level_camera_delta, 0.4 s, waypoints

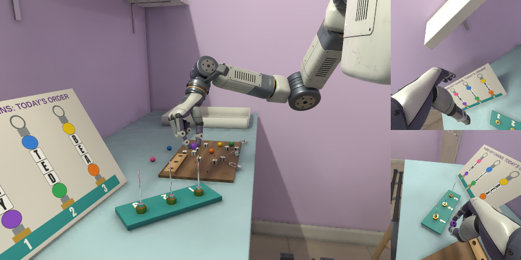R -13 241 760, 20 94 -28, -81 0 -59, 6, tips 16 31 124, 16 59 125, 7 45 65, -10 42 58, -22 41 53. L -215 -132 642, 0 100 0, 98 0 -21, 96, tips 15 12 123, 21 -106 124, 4 -106 125, -13 -107 122, -28 -104 102. Camera 364, 0 26 97, 100 2 0

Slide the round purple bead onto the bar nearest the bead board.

R512476434499530499494t501511497i502491497m500500498r500501498l500501498 L500500500
